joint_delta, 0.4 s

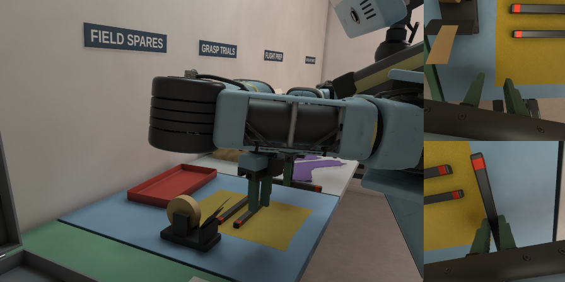R joints 118 43 -96 132 -95 86 -94, 368 -154 866, 0 -1 -100, 6 -100 1, 15. L joints 125 43 -97 138 90 -83 82, 342 143 899, 1 -3 -100, -22 -98 3, 34. Torso joints 379. Base. Camera 77 844 1199, 48 -85 -21, -87 -49 4

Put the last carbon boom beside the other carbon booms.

R500501500500501500499494 L507548502533520480611500 B500500500
